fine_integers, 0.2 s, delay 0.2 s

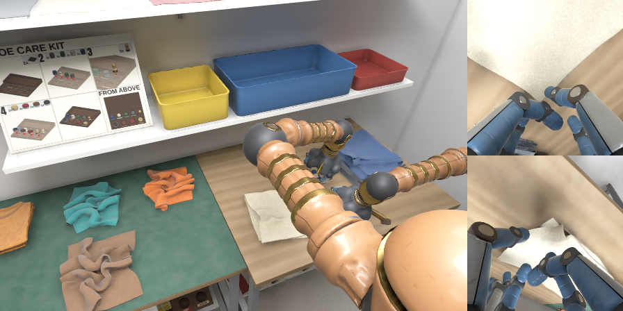R 554 -93 63, 41 1 -91, 11 99 6, 40, tips 0 -47 179, -21 0 142, 0 13 179, -48 0 179. L 736 -114 64, 19 5 -98, 10 99 7, 40, tips 0 12 179, -21 0 142, 0 -48 179, -72 0 179. Base. Camera 25 507 920, 72 -27 -64, -35 -94 1
55406,-9277,6315,1700,27109,504,4008,0,-4703,17865,-2077,-2,14162,14,1265,17852,-4759,3,17901,73577,-11417,6446,1646,29448,905,4026,0,1222,17908,-2062,-4,14201,21,-4764,17900,-7203,9,17874,0,0,0

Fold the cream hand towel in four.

55327,-9202,3770,1690,27104,536,4019,0,-4684,17868,-2034,1,14229,14,1252,17852,-4750,3,17907,73568,-11475,3894,1740,29382,816,3981,0,1184,17900,-2060,0,14212,21,-4753,17906,-7153,10,17876,3,-1,0
